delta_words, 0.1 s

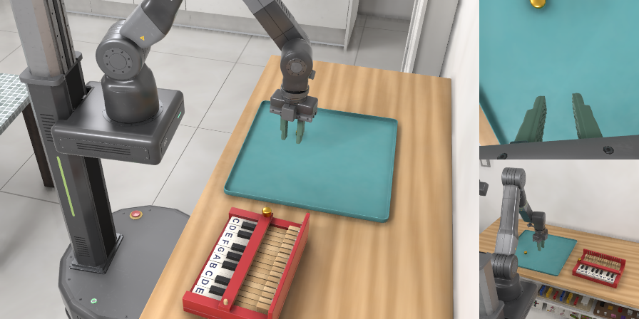R 131 875 1172, 0 100 0, 91 0 -42, 30. Base. Camera 965, 0 63 78, 100 1 0

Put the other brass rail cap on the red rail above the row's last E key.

R right 14 down 14 away 48 cw 1 B500500500
